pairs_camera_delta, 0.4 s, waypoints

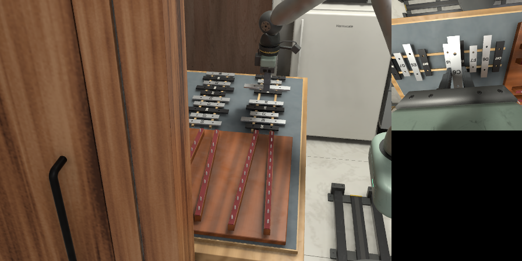R 245 -155 1640, 3 84 54, -20 53 -82, 24. Base. Camera 1714, -3 -85 -53

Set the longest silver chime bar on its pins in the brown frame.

position x=-28 y=+79 z=-124 rotation rx=-0.1 ry=+0.0 rz=+0.0 grip=-3 | base forward=+0 left=+0 turn_left=+0.0
